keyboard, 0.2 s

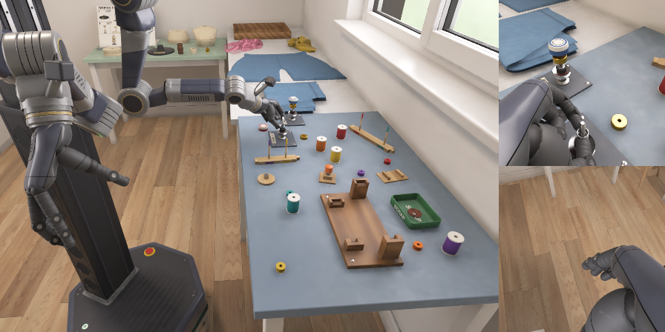R -238 336 373, 56 83 -3, -51 32 -80, 96, tips 15 -12 123, 21 106 124, 4 106 125, -13 107 122, -28 104 102. L 113 536 1015, 56 81 -18, -30 0 -95, 3, tips 17 -34 106, 19 -58 108, 6 -45 63, -10 -43 56, -22 -41 51. Base. Camera 591, -1 57 82, 100 1 0

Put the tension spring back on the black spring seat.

L> f8 x3
